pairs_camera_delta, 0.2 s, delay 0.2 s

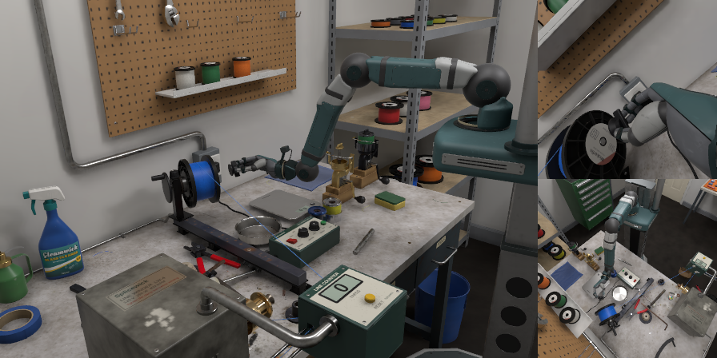R -105 -37 1592, -96 21 -19, -25 -35 90, 20, tips 14 27 124, 22 62 126, 5 62 125. Base. Camera 1546, -3 -93 -37

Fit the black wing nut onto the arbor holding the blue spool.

position x=-40 y=+23 z=-7 rotation rx=-1.7 ry=-4.0 rz=+4.4 grip=-15 thumb thumb_x=+4 thumb_y=+21 thumb_z=-7 index index_x=-1 index_y=-13 index_z=-4 middle middle_x=+0 middle_y=-7 middle_z=-3 | base forward=+0 left=+0 turn_left=+0.0
